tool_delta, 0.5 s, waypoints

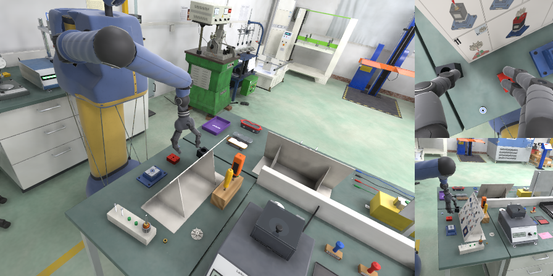R 0 733 950, 21 95 -23, -89 8 -46, 90, tips 0 -62 177, 15 50 178, -15 50 178. Base. Camera 826, 9 57 82, 99 -15 0

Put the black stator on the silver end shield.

R461387496504521468482t500510500i500494500m500494500 B500500500
